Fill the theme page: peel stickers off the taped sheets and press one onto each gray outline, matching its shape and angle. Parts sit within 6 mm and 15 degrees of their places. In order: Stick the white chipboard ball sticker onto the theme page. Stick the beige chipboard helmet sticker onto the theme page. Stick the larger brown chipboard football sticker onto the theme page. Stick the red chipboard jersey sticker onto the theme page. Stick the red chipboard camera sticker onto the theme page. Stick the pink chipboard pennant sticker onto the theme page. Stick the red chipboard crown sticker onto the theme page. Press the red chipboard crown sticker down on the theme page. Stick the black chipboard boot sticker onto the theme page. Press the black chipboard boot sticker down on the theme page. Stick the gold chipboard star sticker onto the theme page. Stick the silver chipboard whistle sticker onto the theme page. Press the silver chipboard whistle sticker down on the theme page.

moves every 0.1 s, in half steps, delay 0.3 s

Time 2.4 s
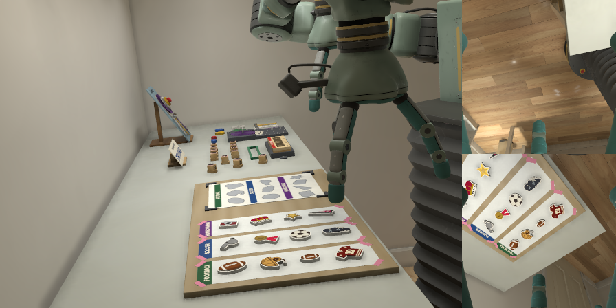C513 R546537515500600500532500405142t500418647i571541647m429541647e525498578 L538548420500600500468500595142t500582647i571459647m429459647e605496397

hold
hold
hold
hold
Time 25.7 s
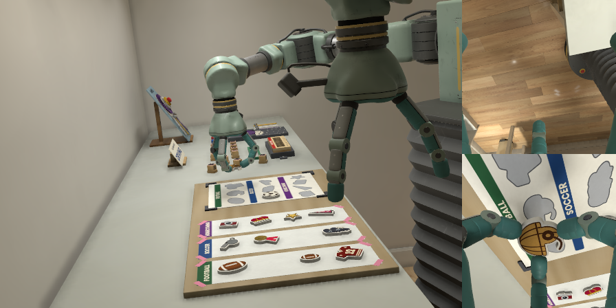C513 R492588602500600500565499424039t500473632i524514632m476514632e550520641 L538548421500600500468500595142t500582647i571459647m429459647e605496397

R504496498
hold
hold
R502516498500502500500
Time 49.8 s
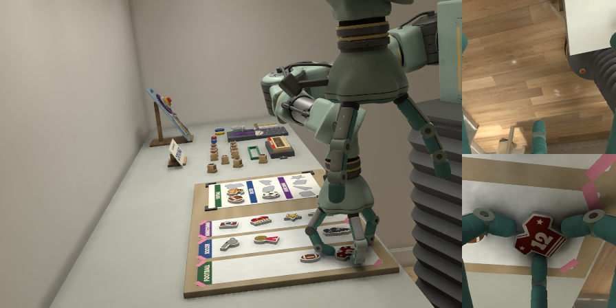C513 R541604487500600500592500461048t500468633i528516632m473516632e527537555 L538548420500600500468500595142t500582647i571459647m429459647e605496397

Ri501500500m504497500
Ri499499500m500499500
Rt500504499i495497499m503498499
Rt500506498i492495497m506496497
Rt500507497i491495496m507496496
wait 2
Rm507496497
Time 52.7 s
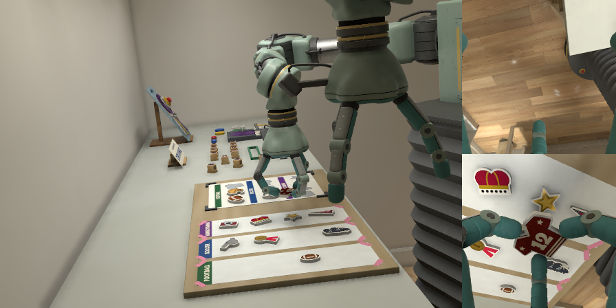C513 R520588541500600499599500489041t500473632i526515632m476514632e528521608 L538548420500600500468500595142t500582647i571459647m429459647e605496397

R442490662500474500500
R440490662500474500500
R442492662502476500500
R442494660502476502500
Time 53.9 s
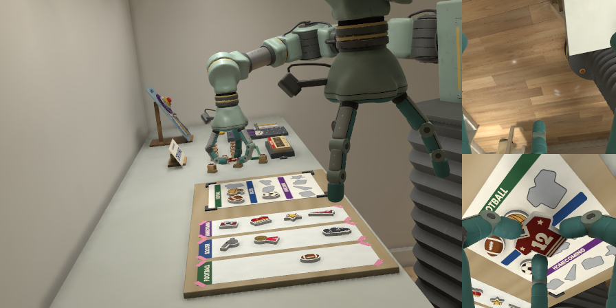C513 R492586614501600499596500527041t500473632i526515632m476515632e555516646 L538548421500600500468500595142t500582647i571459647m429459647e605496397

hold
hold
R502498498
hold
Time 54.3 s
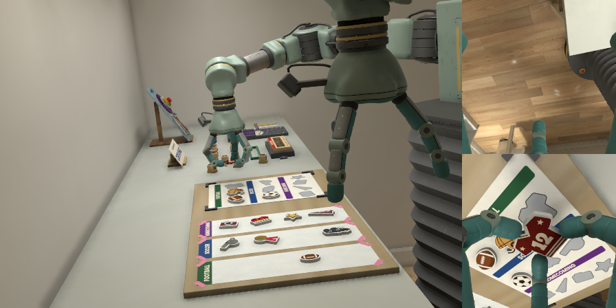C513 R491589619500600500596500529041t500473632i526515632m476515632e555517646 L538548421500600500468500595142t500582647i571459647m429459647e605496397

hold
hold
R504496498
R504496496
R505496493
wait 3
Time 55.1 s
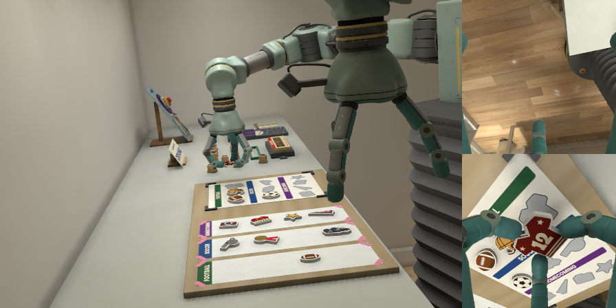C513 R491589618500600500596500529041t500473632i526515632m476515632e555517646 L538548421500600500468500595142t500582647i571459647m429459647e605496398

hold
R502516498
R502536498500502500500
R502556498
R502560498500504500500
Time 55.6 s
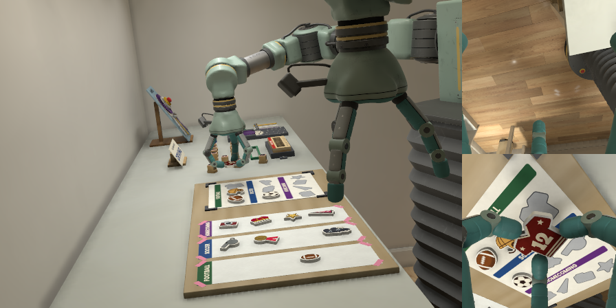C513 R491589618500600500596500529041t500473632i526515632m476515632e555517646 L538548421500600500468500595142t500582647i571459647m429459647e605496397

R502554498
R502542498
R502530498
R504518498
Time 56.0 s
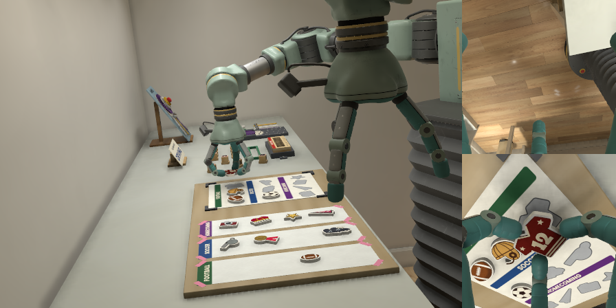C513 R491597618500600500596500528041t500473632i526515632m476515632e554520645 L538548421500600500468500595142t500582647i571459647m429459647e605496397

R504510498
hold
R502498500
hold
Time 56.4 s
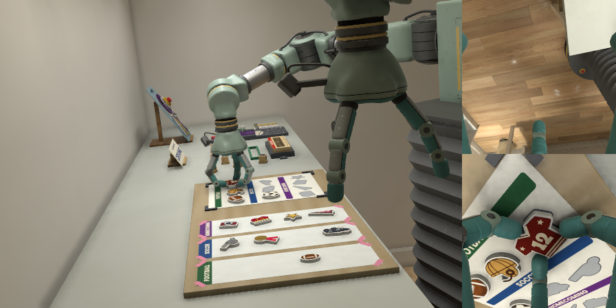C513 R491603617500600500596500528041t500473632i526515632m476515632e553522644 L538548421500600500468500595142t500582647i571459647m429459647e605496397

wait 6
Rt500503499i495498498m504499499
Rt500500499i499500500m501500500
Rt500498500i501501500m499501500
Rt500497500i502501502m498501500
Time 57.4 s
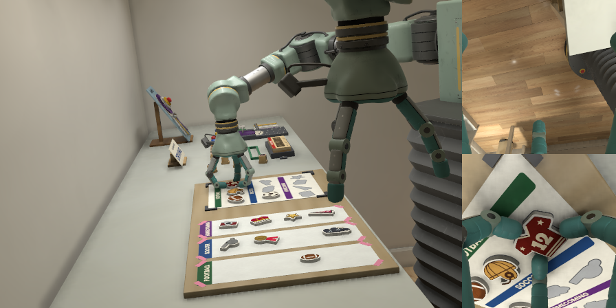C513 R491604617500600500596500528041t500473632i526515632m476515632e553522644 L538548421500600500468500595142t500582647i571459647m429459647e605496397

Ri502501502
R502498500
hold
Ri502501502
hold
Ri503501502
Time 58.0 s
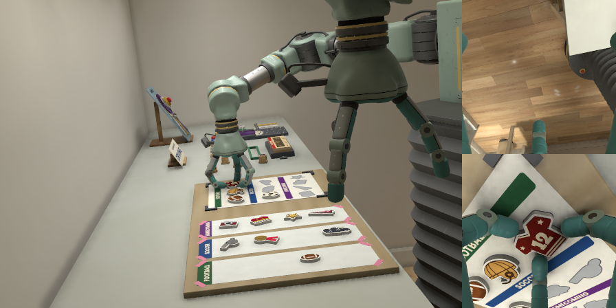C513 R491603617500600500596500528046t500470632i527516633m474516632e553522644 L538548421500600500468500595142t500582647i571459647m429459647e605496398

R502492500
R502478500
R495470508i503501502
R482470520t500499500i500500499
R472482529i498499498m499500500
R470496529t500499500
R476506524
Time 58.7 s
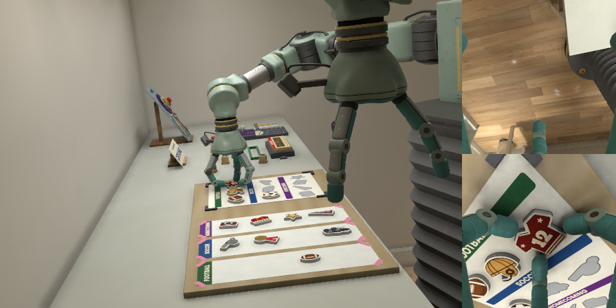C513 R491602618500600500596500528048t500470632i530517635m474516632e553522644 L538548421500600500468500595142t500582647i571459647m429459647e605496398

R487516513t500499500m499500500
R497516506
hold
hold
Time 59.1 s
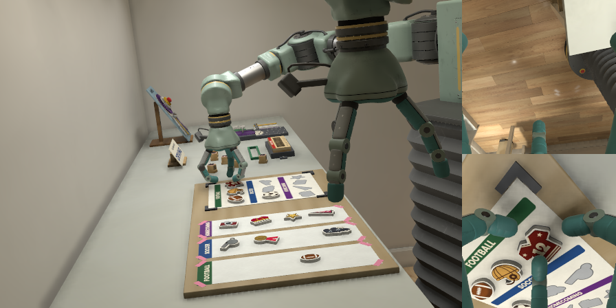C513 R487600622500600500596500528048t500469632i528516633m473516632e551522643 L538548421500600500468500595142t500582647i571459647m429459647e605496398

hold
R502502500m499500502
hold
R502498500t500500501m500500502
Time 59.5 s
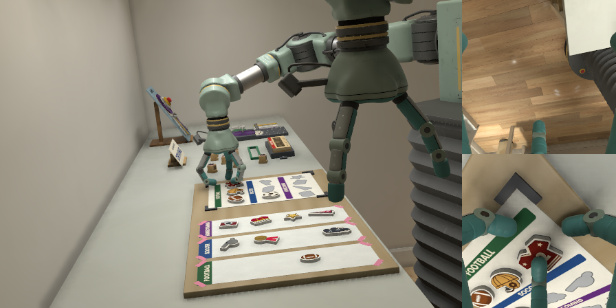C513 R485602623500600500596500528048t500468632i528516633m473516631e550522642 L538548421500600500468500595142t500582647i571459647m429459647e605496397

R502486500t500502500i497498499m503498500
R502472498t500504499i494496497m506496498
R503462484500506502500t500506498i492495496m508495497
R505456461500512502500t500505498i493496497
R507458425500524500500t500498501i503502502m496502502
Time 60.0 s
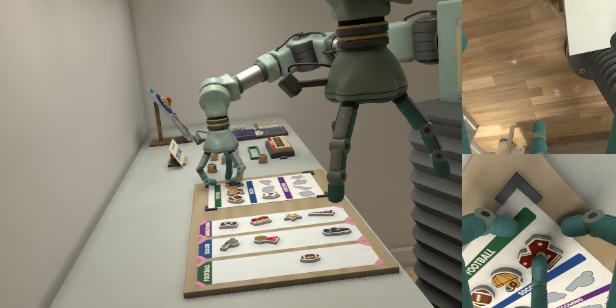C513 R485602623500600500596500528045t500469633i527516633m474515632e550522642 L538548421500600500468500595142t500582647i571459647m429459647e605496398

R507460393500536500500m494503503
R506466365500544500500e458486454
R507470349500550500500e449488442
R508474341500552500500e442492433
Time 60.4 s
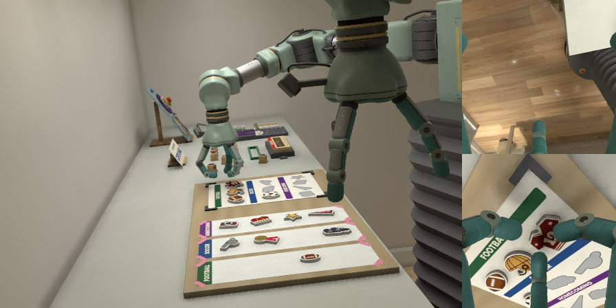C513 R485596617500600500598500520037t500472632i522513631m478513631e551520642 L538548421500600500468500595142t500582647i571459647m429459647e605496397

R508480339500554500500e439494421
R510482341500554500500e436500413
R508486341500554500500
R508488341500554500500
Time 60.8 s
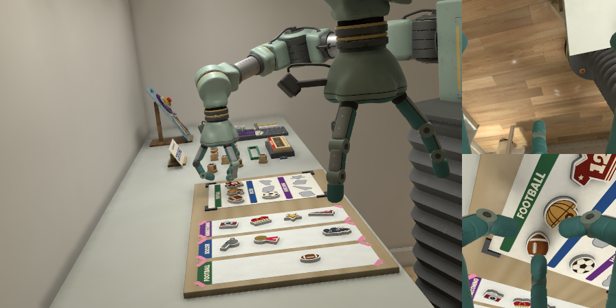C513 R486592594500600500600500494044t500470633i526515632m474515632e544518635 L538548421500600500468500595142t500582647i571459647m429459647e605496397

R508490341498554500500
R508492345498552500500
R509496355498550500500
R508502383500540500500
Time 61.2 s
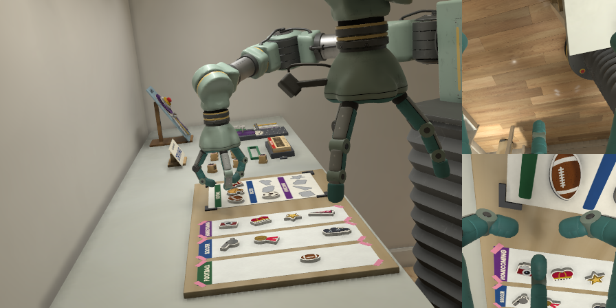C513 R487590569500600501594500466044t500470633i526515633m474515632e535518622 L538548421500600500468500595142t500582647i571459647m429459647e605496397

R506508413500530500500
R504514449500518500500
R504520476
R503516494
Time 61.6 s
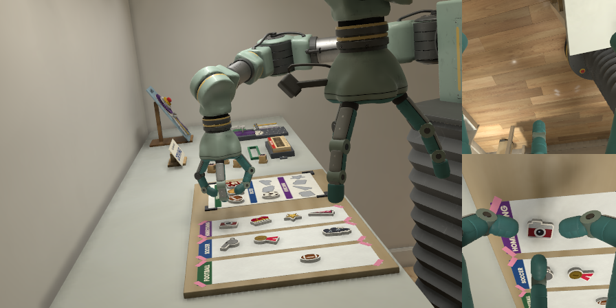C513 R488590547500600500582500443044t500470633i526515633m474515632e528520606 L538548420500600500468500595142t500582647i571459647m429459647e605496397

R502510500
hold
hold
hold
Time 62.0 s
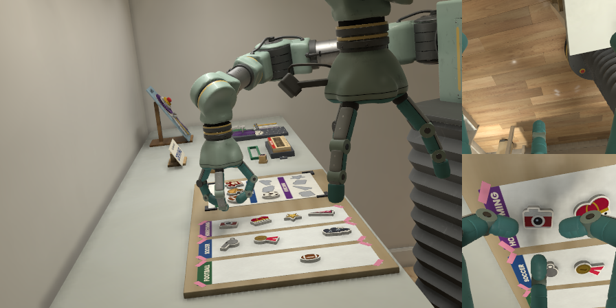C513 R488593542500600500579500439044t500470633i526515633m474515632e526522601 L538548420500600500468500595142t500582647i571459647m429459647e605496397

R502512502
R500526502
R500538502
R500542502
R502538500
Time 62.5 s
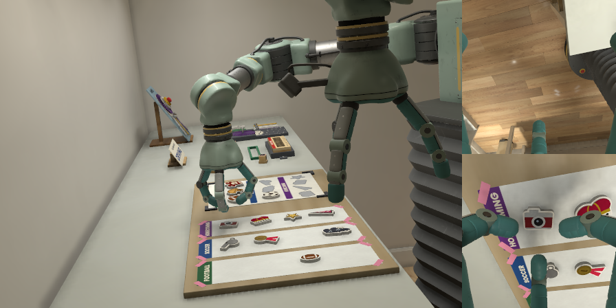C513 R488593542500600500579500439044t500470633i526515633m474515632e526523601 L538548420500600500468500595142t500582647i571459647m429459647e605496397

R502534502
R502526500
R502520502
R502512500
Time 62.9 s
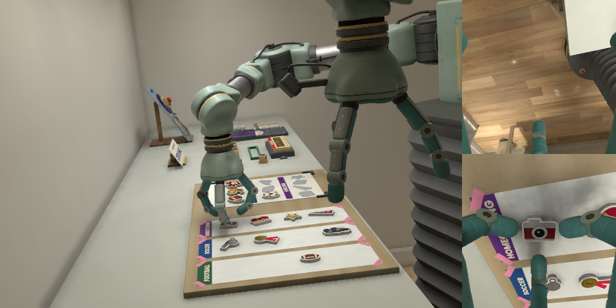C513 R488600542500600500579500439044t500470633i526515633m474515632e526527600 L538548420500600500468500595142t500582647i571459647m429459647e605496397

hold
hold
Ri498499499m502499499
Rt500502499i495497498m505497498
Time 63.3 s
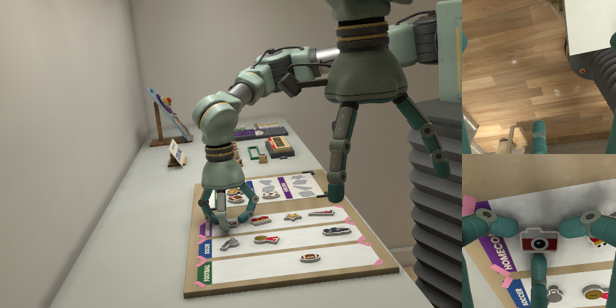C513 R488604542500600500579500439044t500470633i526515633m474515632e526529599 L538548420500600500468500595142t500582647i571459647m429459647e605496397

Rt500504498i492495496m508496496
Rt500504498i493496497m507496497
Rt500505498i492496497m506497498
Rt500505499m506497499
Rt500503500i497498500m503499500
